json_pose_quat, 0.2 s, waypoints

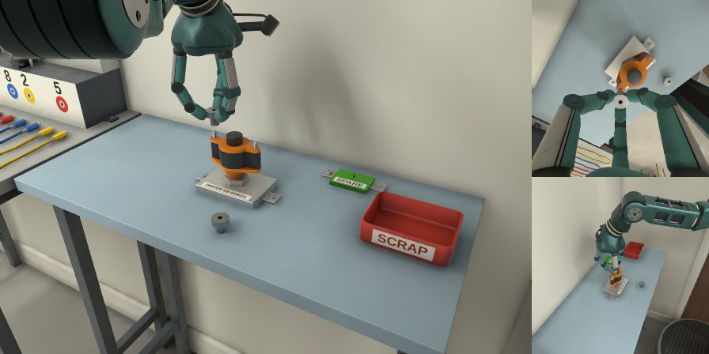R 473 271 134, 0 -1 -100, -92 -39 1, 19, tips 0 -18 152, 16 9 152, -15 9 152. Base. Camera 54 -204 393, 64 56 -52, 66 -76 -1
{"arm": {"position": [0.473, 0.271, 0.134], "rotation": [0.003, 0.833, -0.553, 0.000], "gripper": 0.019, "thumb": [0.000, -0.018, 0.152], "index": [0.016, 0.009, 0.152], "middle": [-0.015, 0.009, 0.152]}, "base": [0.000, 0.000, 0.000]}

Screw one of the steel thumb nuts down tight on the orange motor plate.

{"arm": {"rotation": [0.002, 0.833, -0.553, 0.001], "gripper": 0.004, "thumb": [0.000, -0.003, 0.144], "index": [-0.002, -0.001, 0.141], "middle": [0.004, -0.003, 0.140]}}
